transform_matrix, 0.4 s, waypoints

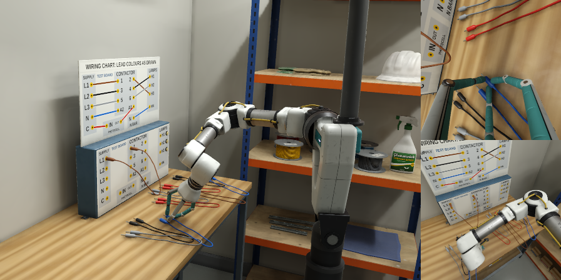R 549 -184 860, 47 -33 -82, -67 47 -57, 15, tips 0 -21 199, 10 0 195, -10 0 195. Base. Camera 270 1229 1525, 10 -97 -24, -99 -11 5
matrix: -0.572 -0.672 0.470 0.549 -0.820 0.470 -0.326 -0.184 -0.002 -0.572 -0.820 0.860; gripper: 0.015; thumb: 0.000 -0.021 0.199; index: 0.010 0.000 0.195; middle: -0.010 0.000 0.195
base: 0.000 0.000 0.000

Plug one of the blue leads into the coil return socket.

matrix: -0.559 -0.676 0.480 0.549 -0.829 0.460 -0.318 -0.184 -0.006 -0.576 -0.818 0.861; gripper: 0.000; thumb: 0.000 -0.019 0.199; index: -0.007 -0.001 0.190; middle: 0.007 -0.001 0.190
